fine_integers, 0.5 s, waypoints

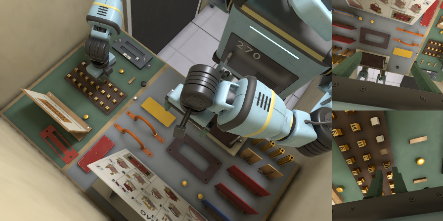R 400 -468 60, 0 1 -100, -100 2 0, 22. L 459 -60 398, 0 0 -100, 0 -100 0, 110. Base. Camera 729 6 1115, -33 -16 -93, -62 78 9
40020,-46824,6037,-21889,22377,92,2177,45877,-6042,39844,-31413,-22,-10,11000,0,0,0

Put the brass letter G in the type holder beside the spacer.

48191,-47984,5163,-21890,22375,9,2178,45887,-6036,39872,-31417,-22,1,11000,-19,-18,0
